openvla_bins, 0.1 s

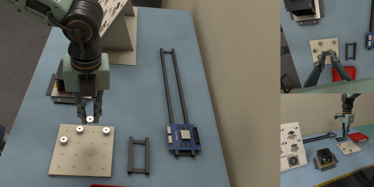R -130 57 698, -9 68 73, 98 -5 18, 18. Base. Camera 675, 9 -68 -73

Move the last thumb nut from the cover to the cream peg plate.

128 137 133 128 129 128 17 128 128 128
